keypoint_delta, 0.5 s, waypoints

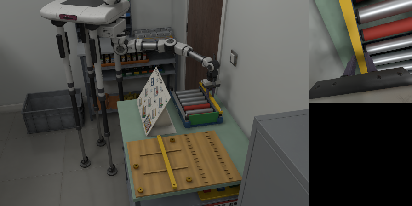R 364 1076 1761, 0 100 -1, -98 0 -19, 27. Base. Camera 1169, -1 54 84, 100 2 0

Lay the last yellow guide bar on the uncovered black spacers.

R501331500 B500500500
